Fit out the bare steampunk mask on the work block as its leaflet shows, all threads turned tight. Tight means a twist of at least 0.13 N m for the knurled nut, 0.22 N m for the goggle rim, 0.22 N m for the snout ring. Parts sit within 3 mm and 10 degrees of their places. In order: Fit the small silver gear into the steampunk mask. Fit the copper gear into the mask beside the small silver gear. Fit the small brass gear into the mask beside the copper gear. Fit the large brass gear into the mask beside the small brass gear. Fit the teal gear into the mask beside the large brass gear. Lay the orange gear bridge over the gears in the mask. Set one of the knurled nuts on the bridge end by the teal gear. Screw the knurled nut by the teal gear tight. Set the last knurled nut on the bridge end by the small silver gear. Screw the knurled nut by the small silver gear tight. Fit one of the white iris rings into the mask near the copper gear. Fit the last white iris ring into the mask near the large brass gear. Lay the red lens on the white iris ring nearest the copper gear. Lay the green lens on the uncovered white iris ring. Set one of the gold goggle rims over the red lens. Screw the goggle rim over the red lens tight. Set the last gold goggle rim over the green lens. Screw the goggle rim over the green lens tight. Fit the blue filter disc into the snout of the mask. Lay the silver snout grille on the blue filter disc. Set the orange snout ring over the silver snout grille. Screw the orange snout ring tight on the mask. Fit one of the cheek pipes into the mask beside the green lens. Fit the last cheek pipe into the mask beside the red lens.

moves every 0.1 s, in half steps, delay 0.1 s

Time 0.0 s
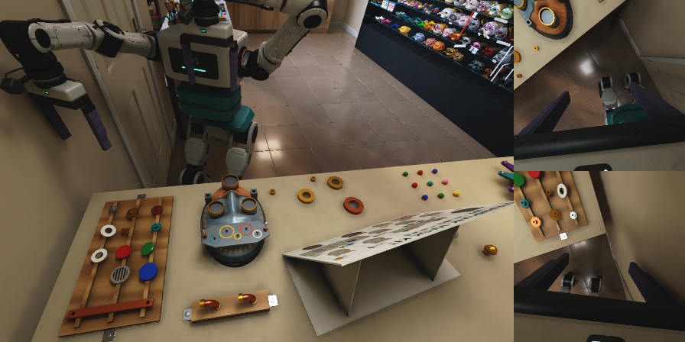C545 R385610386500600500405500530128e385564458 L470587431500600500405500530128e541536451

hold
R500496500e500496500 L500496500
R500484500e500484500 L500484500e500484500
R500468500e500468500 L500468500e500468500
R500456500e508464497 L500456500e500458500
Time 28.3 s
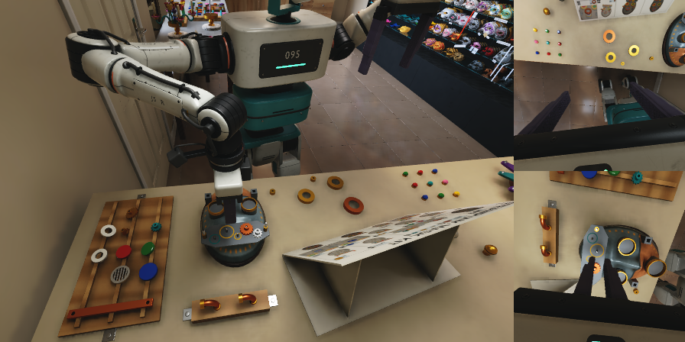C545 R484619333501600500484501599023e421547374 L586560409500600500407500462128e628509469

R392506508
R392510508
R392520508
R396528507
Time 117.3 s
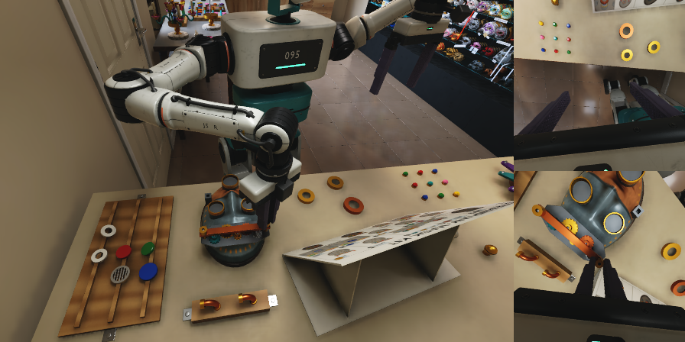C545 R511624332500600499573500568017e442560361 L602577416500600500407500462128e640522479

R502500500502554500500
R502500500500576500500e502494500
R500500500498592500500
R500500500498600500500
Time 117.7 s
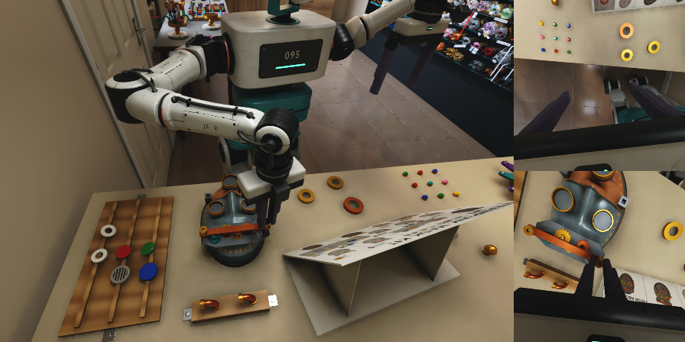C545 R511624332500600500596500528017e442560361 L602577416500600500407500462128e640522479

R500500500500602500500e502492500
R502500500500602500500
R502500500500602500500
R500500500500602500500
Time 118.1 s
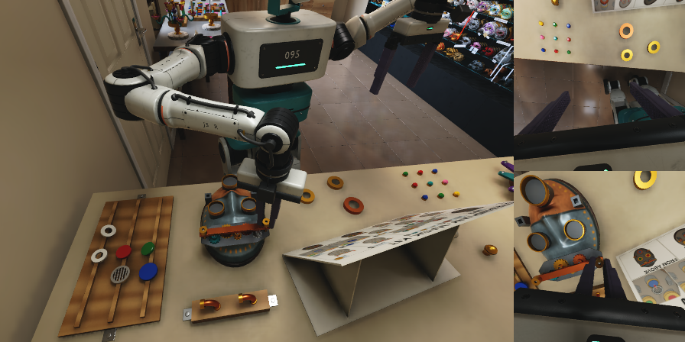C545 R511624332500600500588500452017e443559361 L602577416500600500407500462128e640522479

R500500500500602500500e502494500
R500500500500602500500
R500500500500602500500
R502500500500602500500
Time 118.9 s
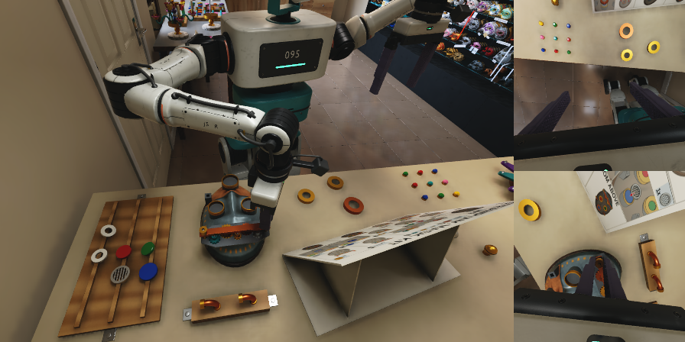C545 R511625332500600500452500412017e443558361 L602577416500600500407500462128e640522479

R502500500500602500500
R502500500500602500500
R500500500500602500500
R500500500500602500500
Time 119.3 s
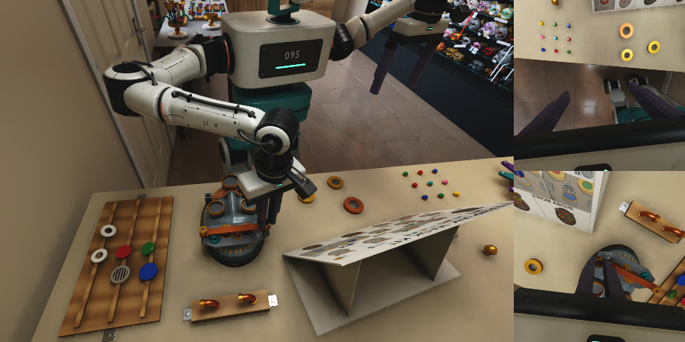C545 R511625332500600500404500471017e443557362 L602577416500600500407500462128e640522479

R500500500500602500500e498490502
R502500500500602500500
R502500500500602500500
R502500500500602500500
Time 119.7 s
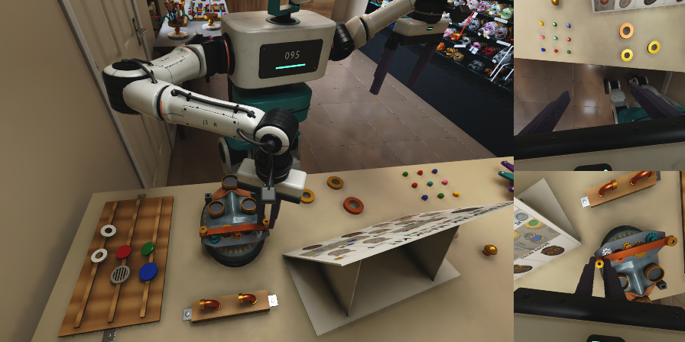C545 R511625332500600500412500548017e443556362 L602577416500600500407500462128e640522479

R502500500500602500500e502494500
R500500500500602500500
R500500500498598500510
R502500500500576500508e498492502
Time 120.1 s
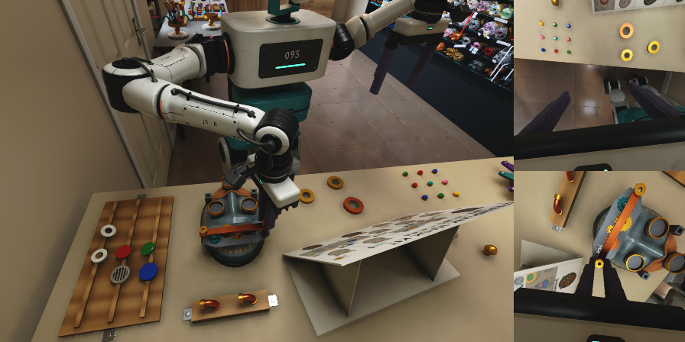C545 R511625332500600500471500596017e443555362 L602577416500600500407500462128e640522479

R502500500500550500500
R502500500500524500500
hold
hold
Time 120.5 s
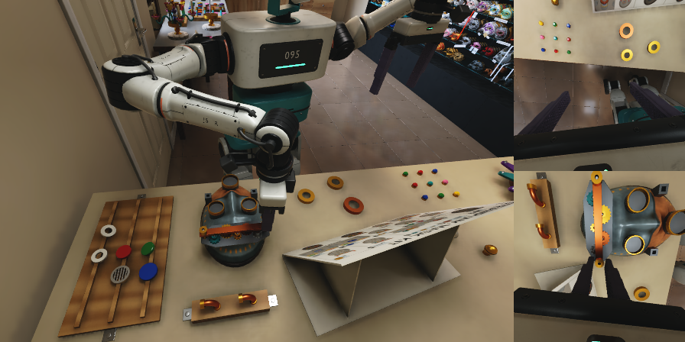C545 R512625332500600500503500600025e443554362 L602577416500600500407500462128e640522480

R498500500500500500500
hold
hold
hold
R500500500500474500500
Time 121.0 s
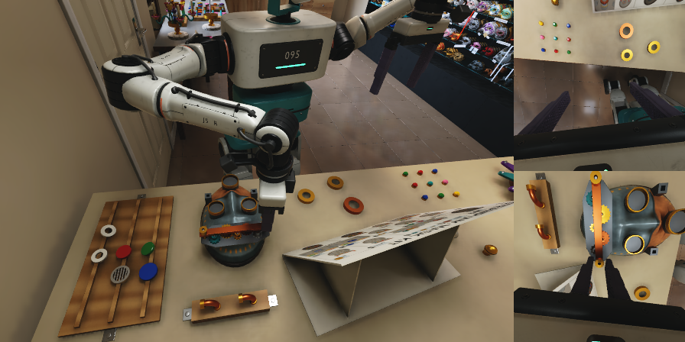C545 R512625332500600500503500600025e443554362 L602577416500600500407500462128e640522479

R500500500500446500500
R500500500500422500500
R500500500500404500500e500502500
R500500500500396500500
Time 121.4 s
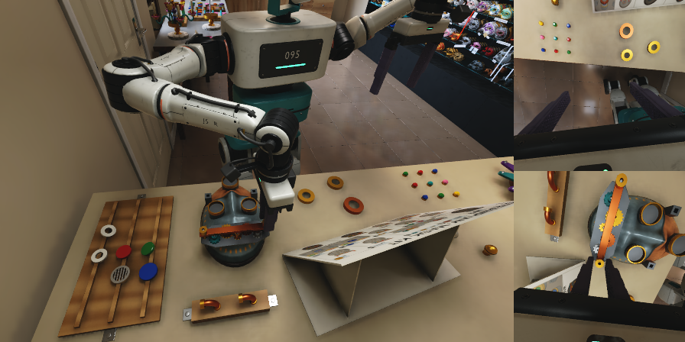C545 R512625332500600500458500591025e443555362 L602577416500600500407500462128e640522479

R500500500500394500500
R500500500500394500500
R500500500500394500500e500500500
R500500500500396500500
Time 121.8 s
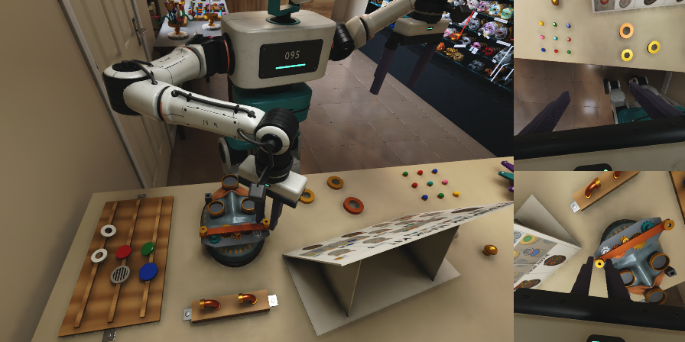C545 R512625332500600500405500531025e443556362 L602577416500600500407500462128e640522479

R500500500500396500500
R500500500500394500500
R500500500500394500500e500500500
R500500498500394500500
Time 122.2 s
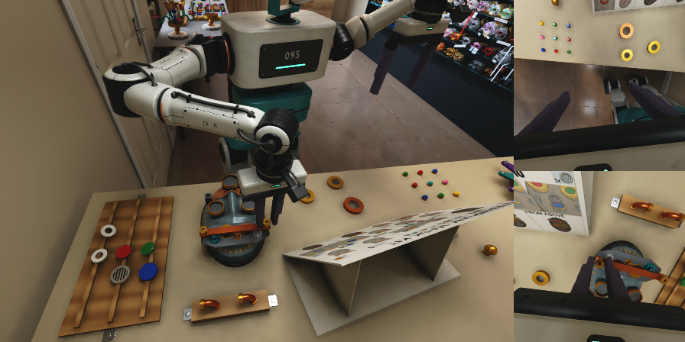C545 R512625332500600500412500453025e442557362 L602577416500600500407500462128e640522479

R500500500500394500500
R500500500500394500500e500500500
R500500500500394500500
R500500500498394500500
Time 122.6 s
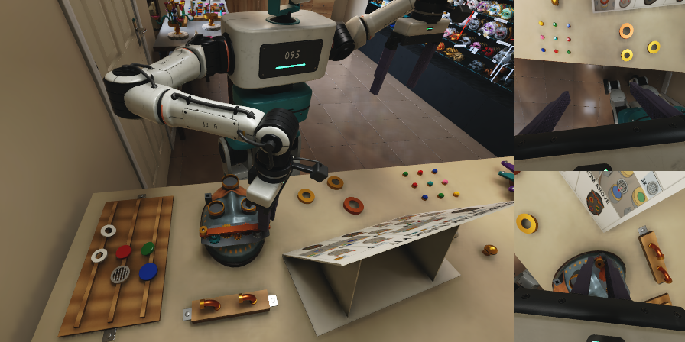C545 R512624332500600500474500403025e443558361 L602577416500600500407500462128e640522479

R500500500498394500500
R500500500500396500500e500500500
R500500500500396500500
R500500500500394500500
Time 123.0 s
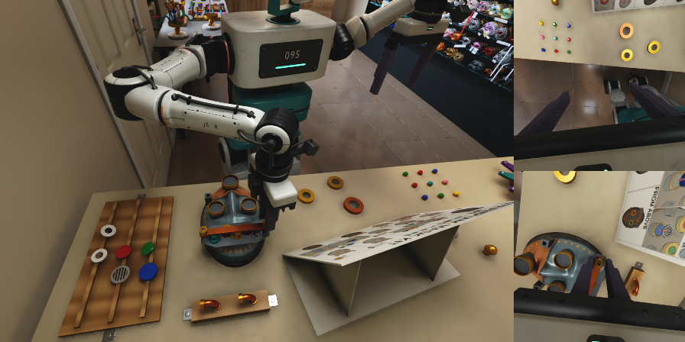C545 R512624332500600500552500415025e442559361 L602577416500600500407500462128e640522479

R498502500500394500500
R500500498500394500500e500500500
R500500500500394500500
R500500500500394500500
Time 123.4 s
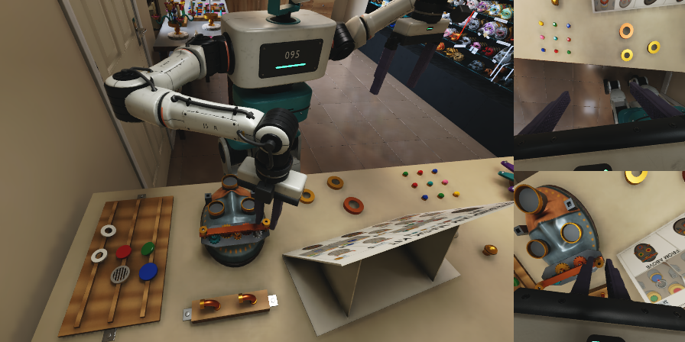C545 R512625332500600500598500479025e443560361 L602577416500600500407500462128e640522479

R500500500500394500500e500502500
R500500500500396500500
R500498500500400500488
R500500500500422500500
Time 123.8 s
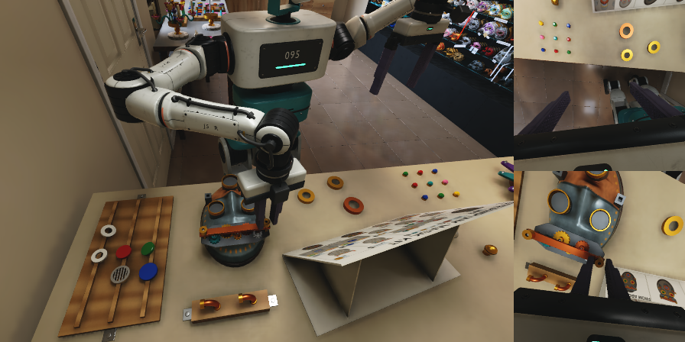C545 R511625332500600500583500556025e443561361 L602577416500600500407500462128e640522479

R500500500500450498500e500496500
R500500500500474500500
R500500500
hold
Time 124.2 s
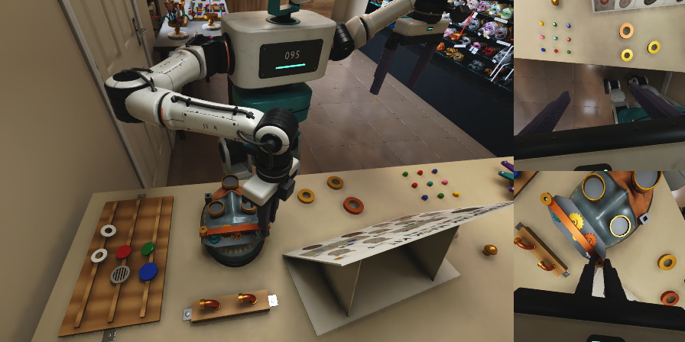C545 R512625332500600500559500581018e443560361 L602577416500600500407500462128e640522479

R500500500500500500494
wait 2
R500500500500526500500
R500500500500554500500
R500500500500578500500
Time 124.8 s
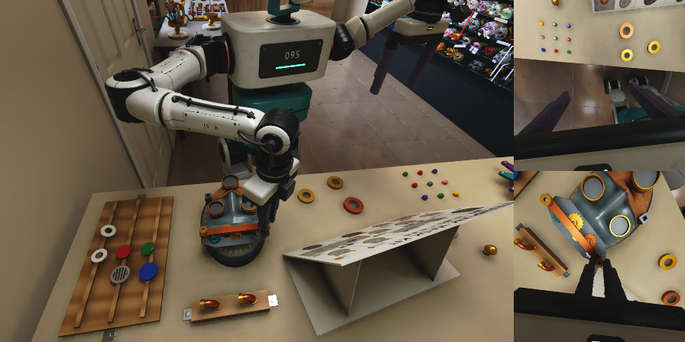C545 R512625332500600500570500571017e443560361 L602577416500600500407500462128e640522479

R500500500500596500500e500496500
R500500500500604500500
R500500500500606500500
R500500500500606500500e502496500
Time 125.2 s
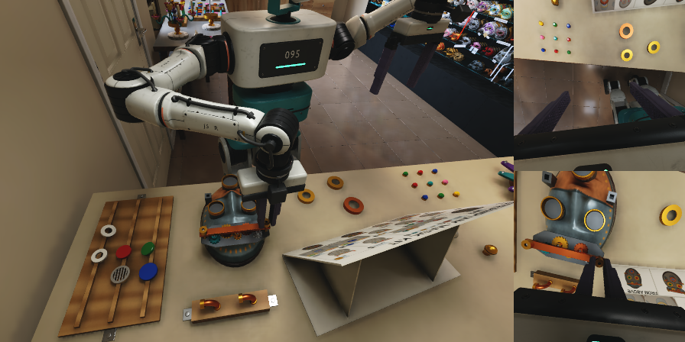C545 R511625332500600500600500506017e443560361 L602577416500600500407500462128e640522479

R500500500500606500500
R502500500500606500500e502494500
R502500500500606500500
R502500500500606500500
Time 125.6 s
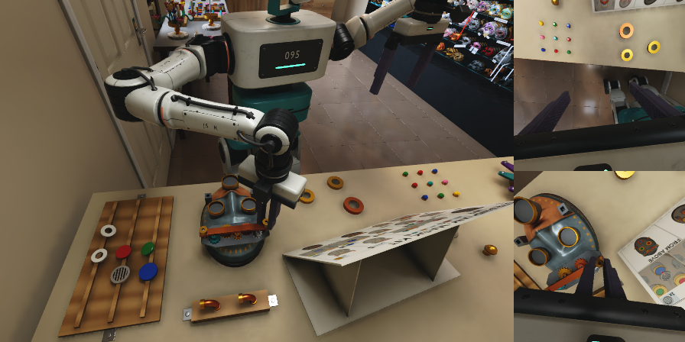C545 R511625332500600500573500432017e442559361 L602576416500600500407500462128e640522479

R502500500500606500500e502496500
R502500500500606500500
R502500500500606500500
R502500500500606500500e502494500
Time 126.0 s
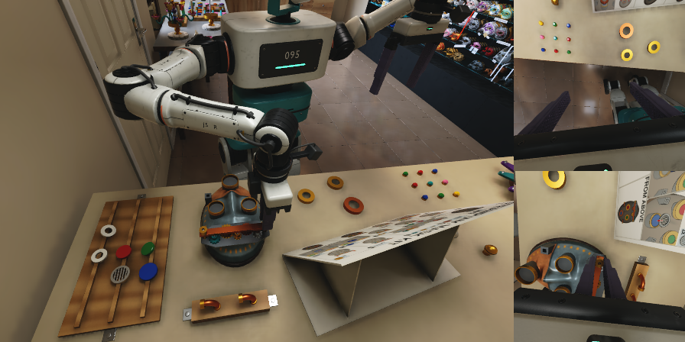C545 R511625332500600500500500400017e442559361 L602577416500600500407500462128e640522479

R502500500500606500500
R502500500500606500500
R502500498500606500500e502494500
R502500498500606500500
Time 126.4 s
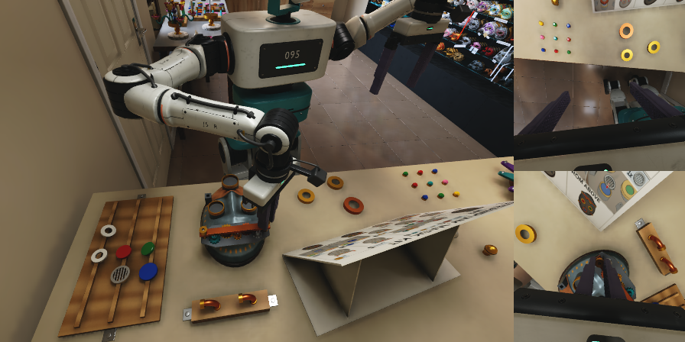C545 R511625332500600501427500431017e443558361 L602577416500600500407500462128e640522479

R502500498498606500500
R502500498498606500500e498490502
R502500498500606500500
R502500498500606500500
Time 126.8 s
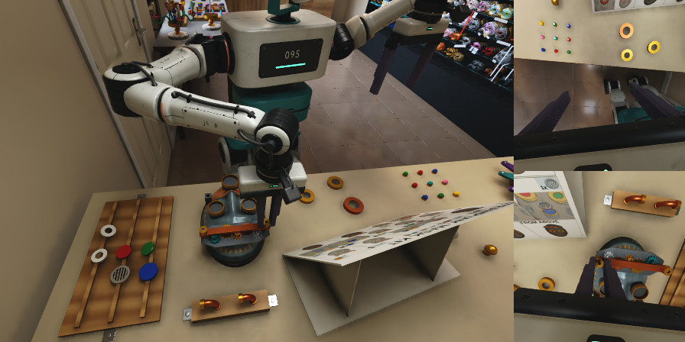C545 R511625332500600500400500506017e443556362 L602577416500600500407500462128e640522479

R500500498498606500500
R500500498498606500500e498490502
R500500498500606500500
R500500498500606500500
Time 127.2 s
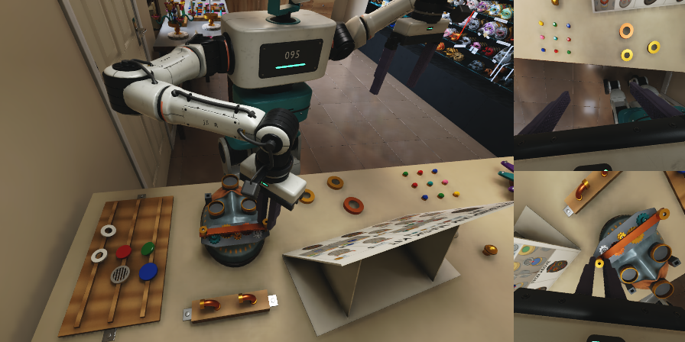C545 R512625332500600500436500577017e443555362 L602577416500600500407500462128e640522479

R500500498498602500510
R500500498498578500508
R500500500500550500500e498490502
R500500500500526500500
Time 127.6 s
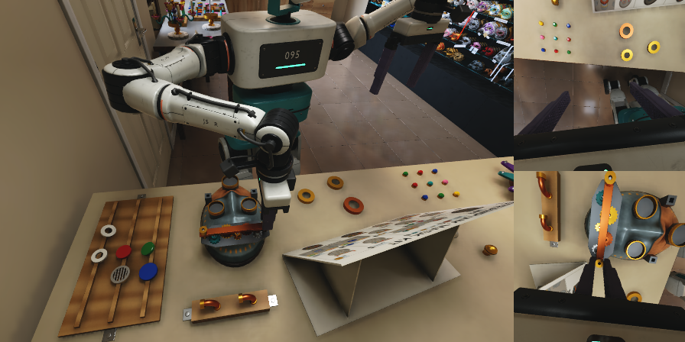C545 R512625332500600500497500600018e443554362 L602577416500600500407500462128e640522479

hold
hold
hold
hold
hold
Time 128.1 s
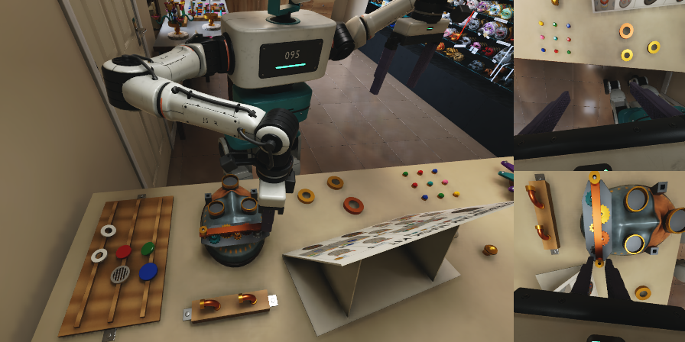C545 R512625332500600500504500600025e443554362 L602577416500600500407500462128e640522479

R500500500500474500500
R500500500500446500500
R500500500500422500500
R500500500500404500500
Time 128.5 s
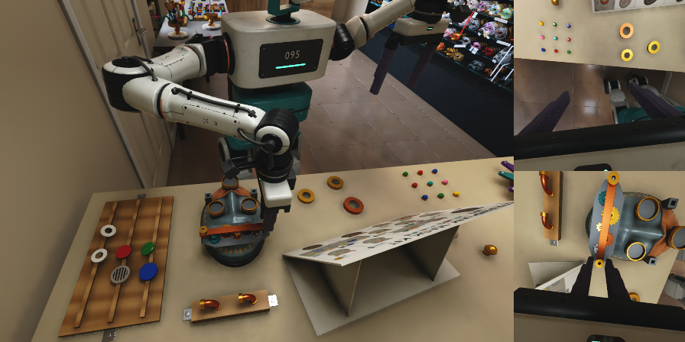C545 R512625332500600500468500595025e443555362 L602577416500600500407500462128e640522479

R498502500500396500500e498504500
R498502500500394500500
R500498500500394500500
R500500500500394500500e500502500
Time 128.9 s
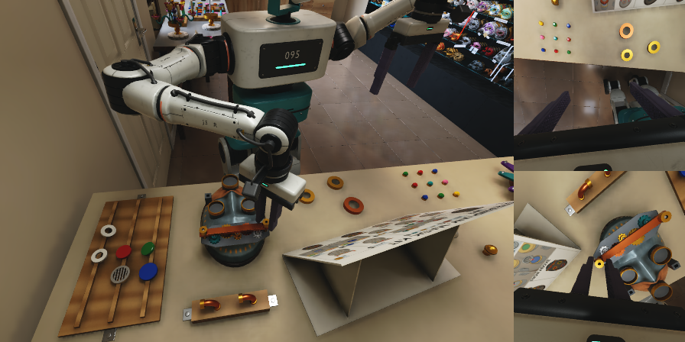C545 R512625332500600500409500542025e442557362 L602577416500600500407500462128e640522479

R500500498500394500500
R500500500500394500500
R500500500500394500500
R500500500500394500500e500500500
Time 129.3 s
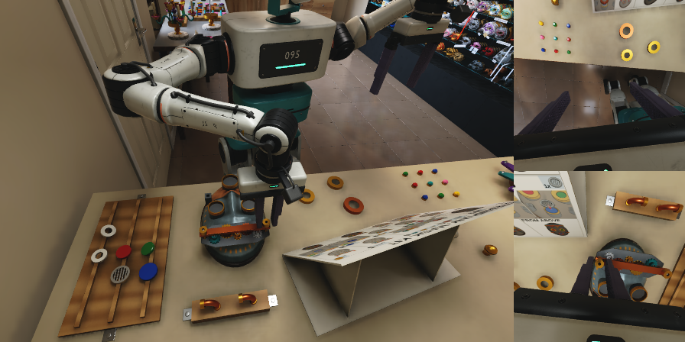C545 R512625332501600500407501462025e442558362 L602577416500600500407500462128e640522479

R500500500500394502500
R500500500500394502500
R500500500500394500500
R500500500500394498500e500498500
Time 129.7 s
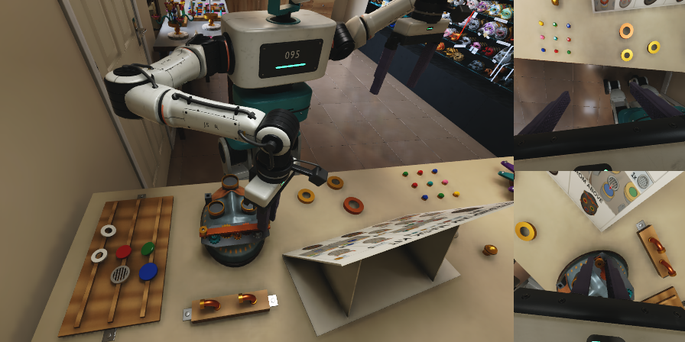C545 R512625332500600500464500407025e443559361 L602577416500600500407500462128e640522480

R500500500500394500500
R500500500498394500500
R500500500500394500500
R500500500500394500500e500500500
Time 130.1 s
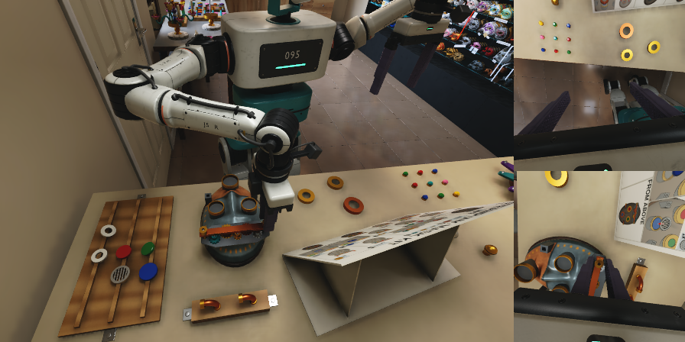C545 R511625332500600500543500410025e443559361 L602577416500600500407500462128e640522479

R500500500500394500500
R500500500500394500500
R500502500500394500500
R500500500500394500500e500500500
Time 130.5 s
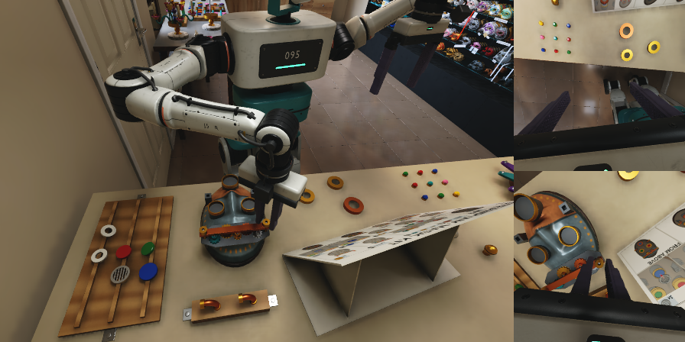C545 R512625332500600500595500470025e443560361 L602577416500600500407500462128e640522479

R500500500500394500500
R500500500500394500500
R500500500500396500500e500500500
R500500500500400498488
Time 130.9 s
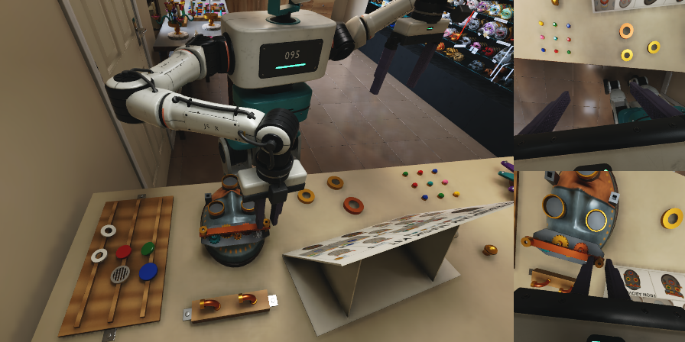C545 R511625332500600500587500548025e443560361 L602577416500600500407500462128e640522479

R500500500500422498500
R500500500500450500500
R500500500500474500500
hold
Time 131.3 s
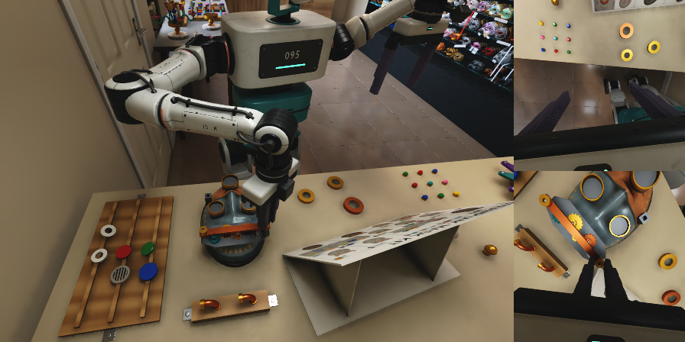C545 R511625332500600500559500580018e442561361 L602577416500600500407500462128e640522479

R500500500
hold
R500500500500500500494
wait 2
R500500500500526500500
R500500500500554500500e502492500
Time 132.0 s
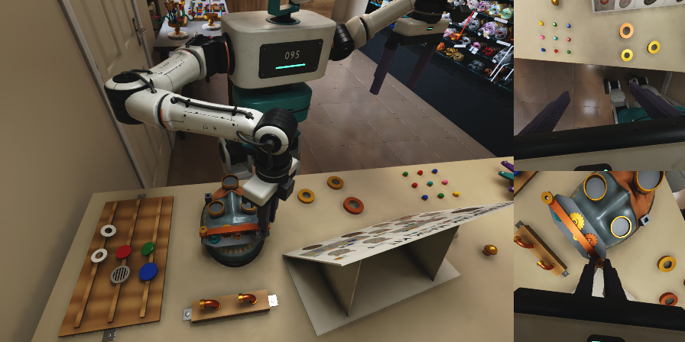C545 R511625332500600500561500579017e442561361 L602577416500600500407500462128e640522479

R500500500500578500500
R500500500500596500500
R500500500500604500500
R500500500500606500500e502494500
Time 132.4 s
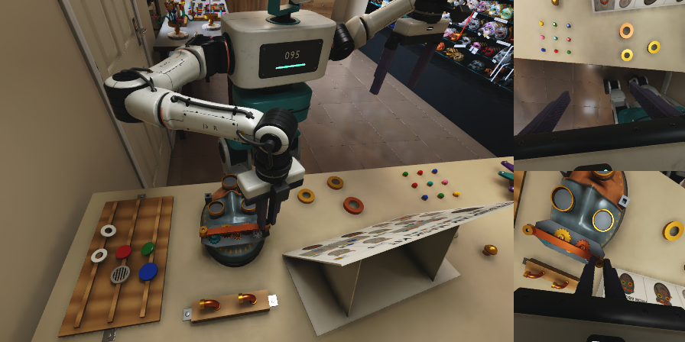C545 R511625332500600499596500527017e442561361 L602577416500600500407500462128e640522479

R500500500502606500500
R500500500502606500500
R500500500500606500500e502494500
R502500500500606500500
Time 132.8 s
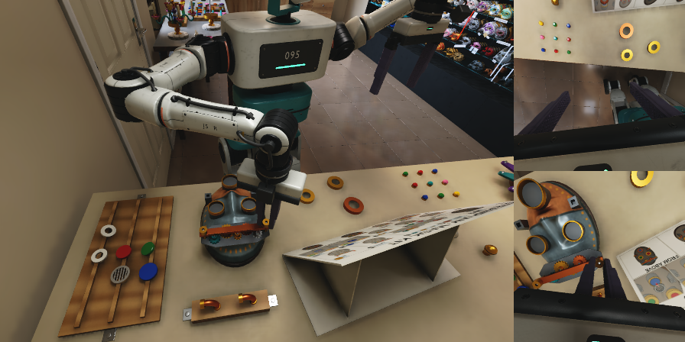C545 R511625332500600500585500448017e442559361 L602577416500600500407500462128e640522479

R502500500500606500500
R500500500500606500500e502492500
R500500500500606500500
R502500500500606500500
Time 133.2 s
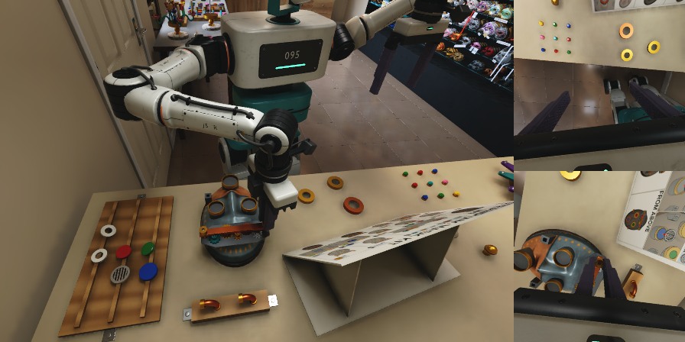C545 R511625332500600500521500402017e442558362 L602577416500600500407500462128e640522479

R502500500500606500500
R502500500500606500500e502496500
R502500500500606500500
R502500500500606500500
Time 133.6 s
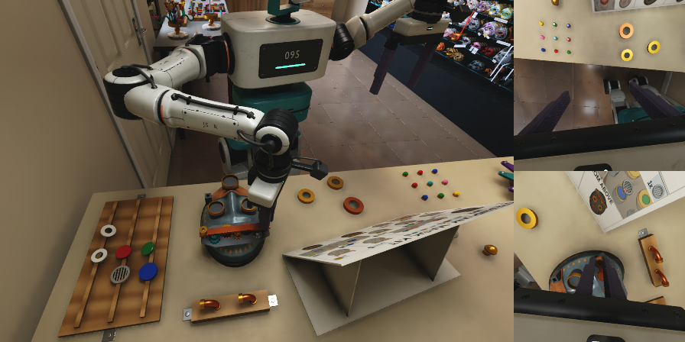C545 R511625332500600500443500418017e442558361 L602577416500600500407500462128e640522479

R502500500500606500500e498492502
R502500500500606500500
R502500500500606500500
R500500500500606498500e500494500
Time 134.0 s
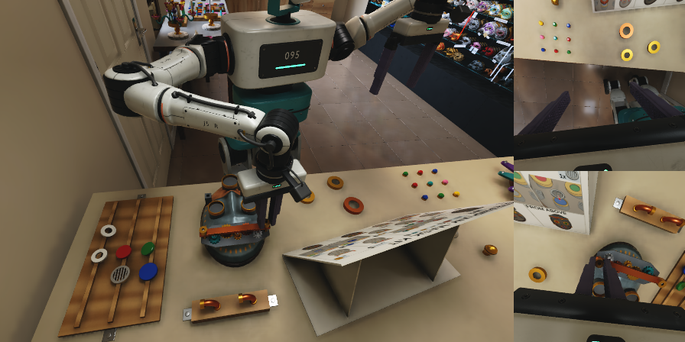C545 R511625332499600500401499486017e443557362 L602577416500600500407500462128e640522479

R500500500500606498500
R500500500500606500500
R502502500500606500500
R502502500500606500500e498492502
